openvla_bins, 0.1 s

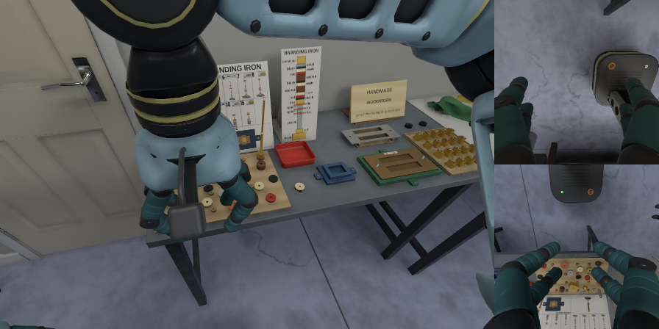R -49 57 262, 0 71 71, -98 15 -15, 38, tips 19 -27 131, 19 27 131, -19 27 131, -19 -27 131. L -402 337 389, 0 71 71, 98 -15 15, 112, tips 19 66 131, 19 -66 131, -19 -66 131, -19 66 131. Base. Head -12 45. Camera 1333, 0 -71 -71

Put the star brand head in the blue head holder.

127 128 129 128 128 128 87 128 128 128 128 128 128 128 128 128 128 128 128 128 128 128 128 128 128 255 128 128 128 128 128 128 128 128 128 128 128 128 128 128 128 128 128
